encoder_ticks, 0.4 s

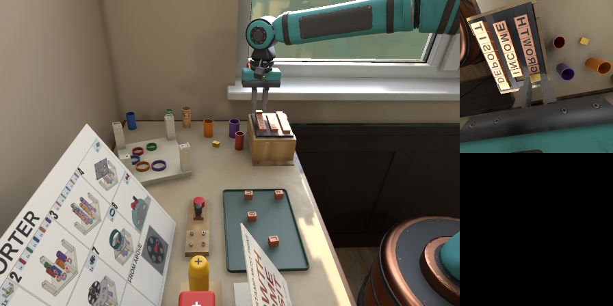R joints 28 14 91 5 77 61, 708 -330 116, 0 9 -100, 100 -1 0, 19. Camera 871 588 572, -7 -82 -56, -100 6 3
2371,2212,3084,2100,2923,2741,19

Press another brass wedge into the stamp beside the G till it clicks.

2372,2212,3093,2100,2913,2740,0
